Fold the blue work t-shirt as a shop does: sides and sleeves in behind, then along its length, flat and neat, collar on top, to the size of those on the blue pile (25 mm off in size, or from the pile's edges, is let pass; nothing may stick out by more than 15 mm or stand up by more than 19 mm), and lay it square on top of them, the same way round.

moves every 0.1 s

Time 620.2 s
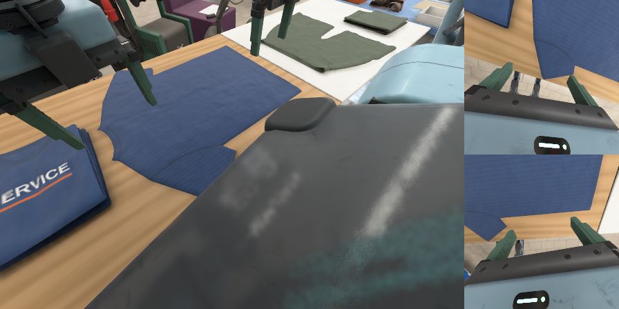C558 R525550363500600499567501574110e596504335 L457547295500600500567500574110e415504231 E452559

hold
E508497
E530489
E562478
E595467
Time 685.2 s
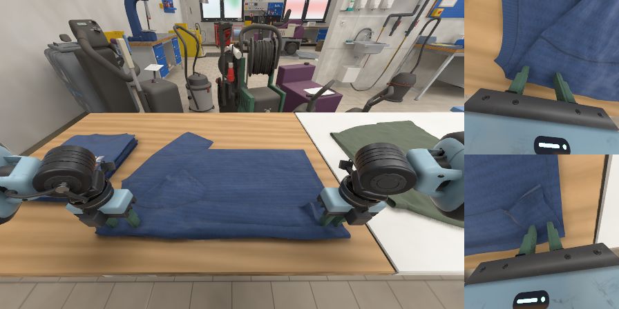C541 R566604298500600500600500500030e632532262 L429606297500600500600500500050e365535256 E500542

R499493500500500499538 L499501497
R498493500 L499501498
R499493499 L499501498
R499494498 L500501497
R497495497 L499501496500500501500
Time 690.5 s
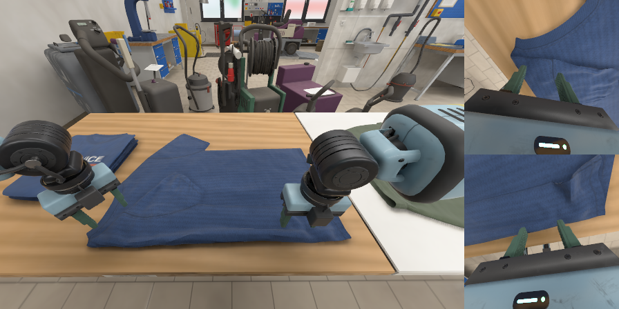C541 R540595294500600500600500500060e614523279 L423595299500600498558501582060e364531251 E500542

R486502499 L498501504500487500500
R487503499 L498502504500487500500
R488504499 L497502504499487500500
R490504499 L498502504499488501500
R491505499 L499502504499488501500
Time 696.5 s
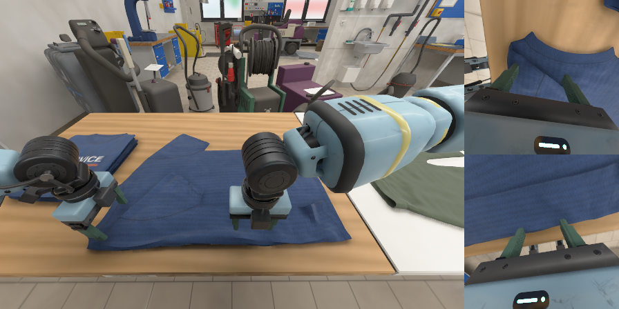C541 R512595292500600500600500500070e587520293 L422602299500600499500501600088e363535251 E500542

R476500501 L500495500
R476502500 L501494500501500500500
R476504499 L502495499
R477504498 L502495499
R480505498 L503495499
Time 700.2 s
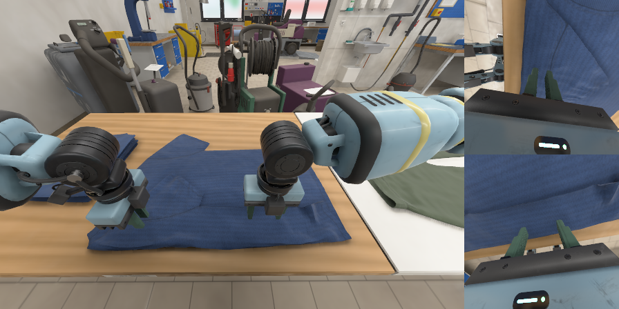C541 R522594299500600500600500500058e596521290 L446595294499600499500501600009e374527267 E500542

R526500508e523500489 L515502498
R526500508e520500489 L514502498
R526500508e522501488 L514503497
R527502507 L513504496
R527502507 L512503496
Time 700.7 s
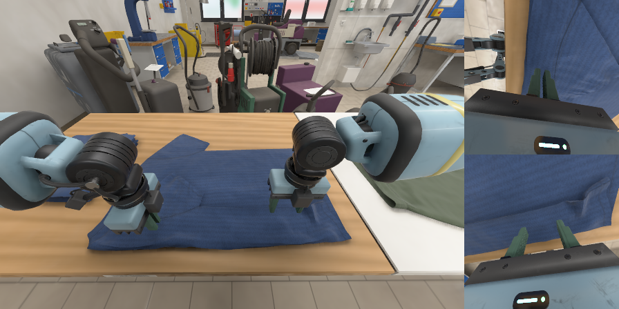C541 R536594303500600500600500500058e608522283 L454597292500600499500501600007e380526273 E500542

R527502507 L511504496500500500503
R526501507 L509505496500500500503
R524502506 L508506496500500500503
R522502505 L507507496500500500497
R520502505 L506509495
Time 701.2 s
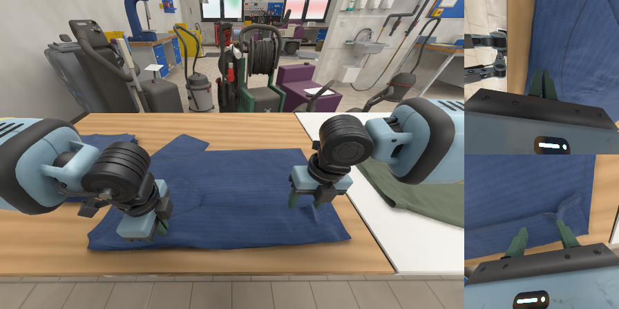C541 R550595306500600499600500500058e619526276 L458600290500600499499501600004e384526277 E500542

R517503505e509500491 L504510495
R514503504 L502510495
R511503503 L501509495
R509505502 L501507494
R508510502 L501507494
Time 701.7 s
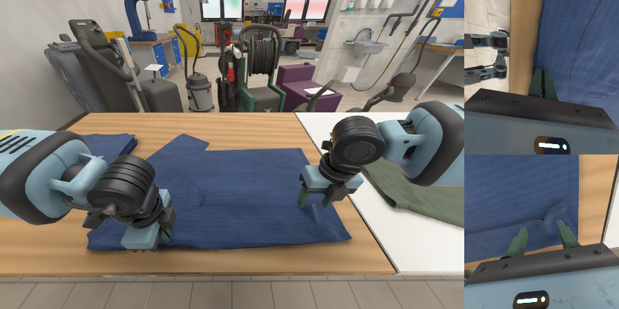C541 R556597308500600500600500500058e623526272 L459604287500600499499501600004e385529279 E500542

R506513502 L500507495
R504514501 L499507496
R503513501 L499505496
R502508500 L500503497
hold
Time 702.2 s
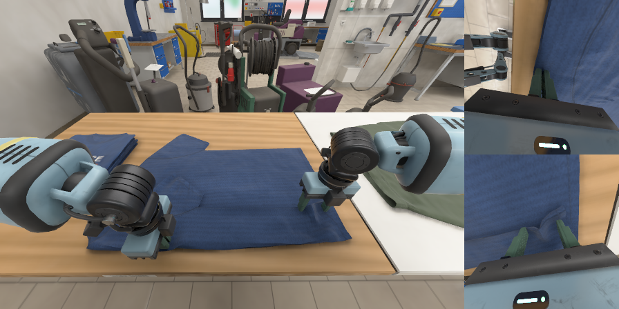C541 R558603308500600499600500500058e624530272 L459607285500600500499500600004e385530279 E500542

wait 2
R500501500
R500504500
R500506499500500499500
R500507498
R499507497500500499500
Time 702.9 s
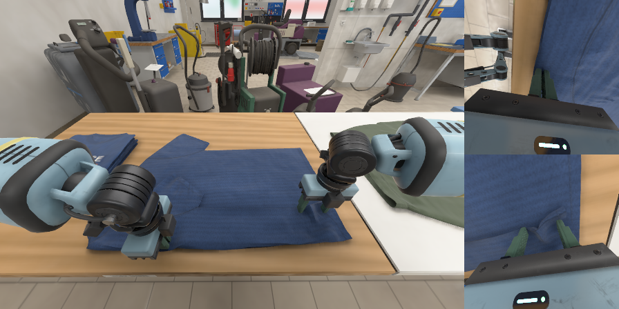C541 R558605308501600500600499500058e624531272 L459607285500600499500501600004e385530279 E500542

R499507498
R499505499501500499500
R500504499
R500503499
R500502499
hold
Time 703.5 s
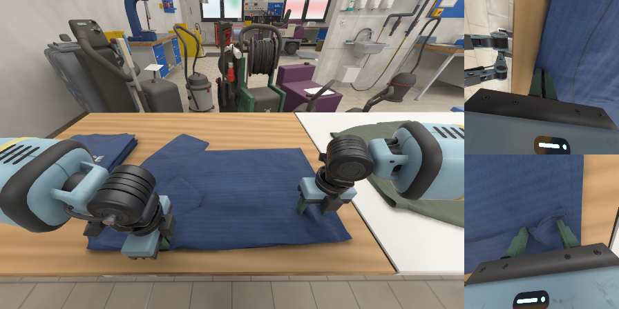C541 R558607308502600501600498500058e624531273 L459607285500600499500501600004e385530279 E500542

R500501499
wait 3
R500502500499500500524
R503502500
R506501499500500500500
R507501499
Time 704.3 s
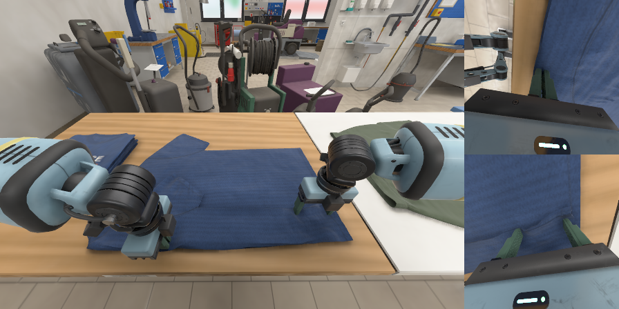C541 R559607308502600500600498500082e625531272 L459607285500600499500501600004e385530279 E500542

R507501500
hold
R502502500
hold
hold
hold
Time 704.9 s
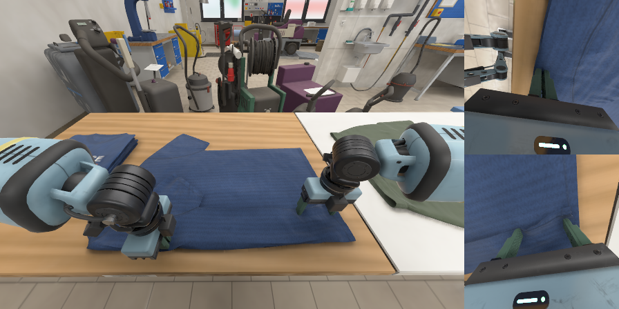C541 R561607307501600500600499500082e626532271 L459607285500600499500501600004e385530279 E500542

R501491500 L500494500500500500520
R501480501500500501500 L500486501e499489497
R500478502500498501500 L500482501501500500500
R500483503500495501500 L499483502
R500488505499491500500 L498485504
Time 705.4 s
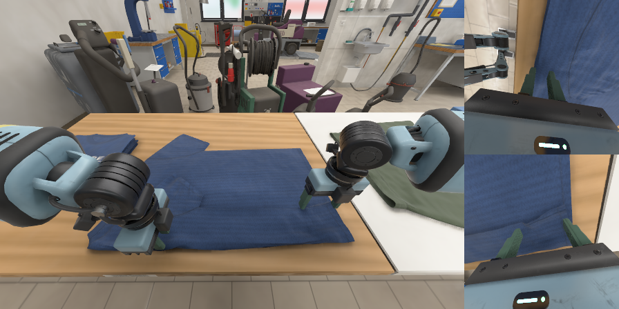C541 R561599309500600500600500505082e626529269 L459600286500600500500500600024e385527278 E500542

R501490507499489500500 L498486508
R502491509500488500500 L497487513
R503491511501487500500 L496487518
R504492513500486500500 L494487524
R504493515500486500500 L493489529
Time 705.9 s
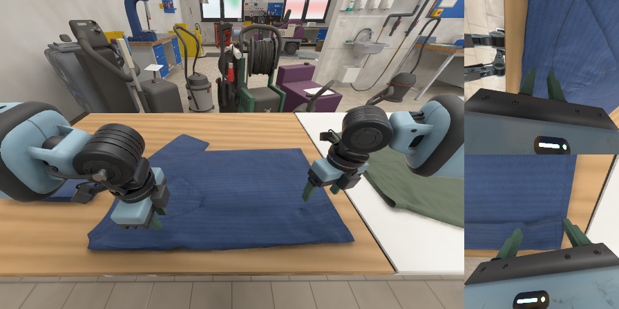C541 R562594314500600500596500529082e626528270 L457592296500600500500500600024e383524276 E500542

R504494517500486500500 L492490533e502496500
R504495518500485500500e494496505 L492491535e504496502
R504496517500484500500 L492492535e506498504
R504496517501484500500 L493494534
R503497516501484500500 L493496533
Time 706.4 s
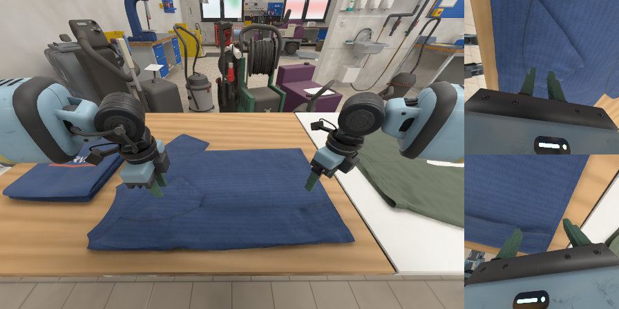C541 R564591323500600500583500556082e623527273 L453588314500600500500500600024e385523277 E500542

R503497516500483499500 L494497532
R502498515500482499500 L494498531
R502498514500482500500 L494498531
R502498514501483500500 L494498531
R502497514501483500500 L495498531e513499509
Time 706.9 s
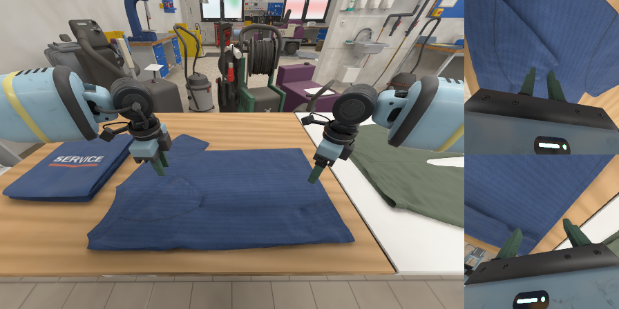C541 R565590331500600500561500580082e620528276 L450587331500600500500500600024e390525281 E500542

R502498514500483500500e493499506 L495499531500500500500
R502499514500483500500e493499506 L495498530
R502499514500484500500e493499506 L495499529
R502499513500485500500 L495499529
R501499512500485500500 L495499527
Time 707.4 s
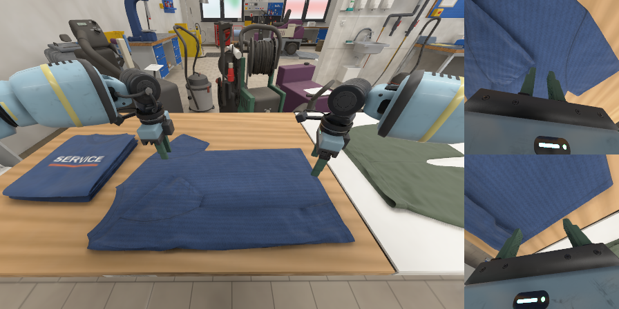C541 R566589339500600499533501594082e616528279 L447586348500600500500500600024e398526287 E500542

R501499512501485500500 L496500526
R501499511501486500500 L496499525
R501499510500488500500 L496500524
R501500509500489500500 L497500522
R500500509500489500500 L497500520
